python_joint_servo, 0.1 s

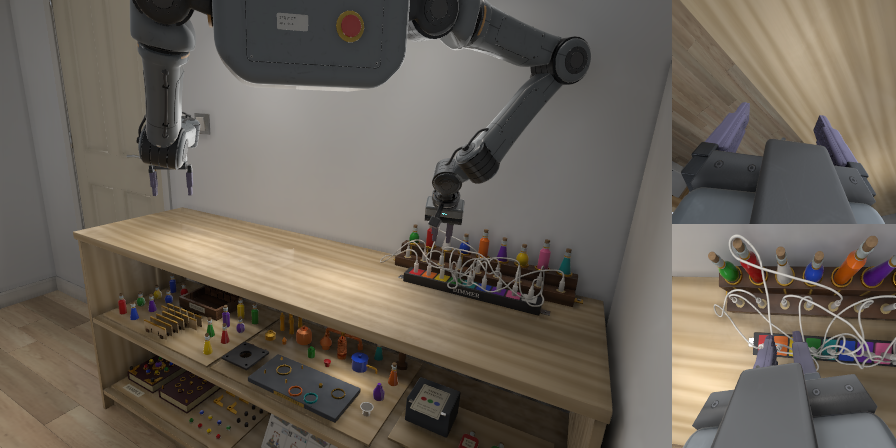R joints 4 82 -94 127 42 -51 90, 183 -409 144, 42 -23 -88, -50 -86 -2, 25. L joints 26 10 -7 74 54 -105 -51, 544 347 206, 0 0 -100, 0 -100 0, 94. Torso joints 787. Base. Camera -800 120 479, 94 -22 -28, -21 -98 3
right.servo_j([0.076, 1.437, -1.641, 2.209, 0.725, -0.895, 1.564])
right.gripper.move(0.025)
left.servo_j([0.448, 0.177, -0.125, 1.294, 0.947, -1.834, -0.894])
left.gripper.move(0.094)
torso.move(0.787)
base.move(0.000, 0.000, 0.000)

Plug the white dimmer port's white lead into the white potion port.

right.servo_j([-0.020, 1.387, -1.699, 2.259, 0.956, -0.930, 1.457])
left.servo_j([0.447, 0.177, -0.125, 1.295, 0.948, -1.834, -0.893])
